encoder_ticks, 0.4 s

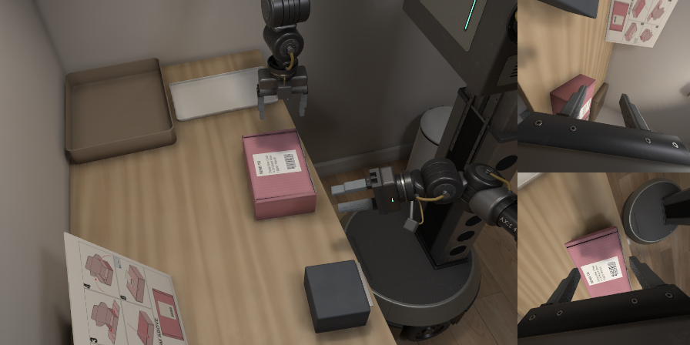R joints 98 7 -114 103 -65 2 104, 470 -63 982, 1 0 -100, -99 15 -1, 89. L joints 10 48 -83 132 64 -30 -75, 416 213 954, 92 -25 -31, 31 -2 95, 60. Torso joints 837. Camera 713 780 1770, -13 -64 -76, -97 24 -3
3164,2124,746,3216,1304,2076,3227,89,2160,2594,1105,3551,2780,1707,1191,60,837

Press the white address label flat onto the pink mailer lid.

3204,2179,762,3260,1282,2107,3228,90,2161,2595,1106,3551,2779,1706,1194,60,837
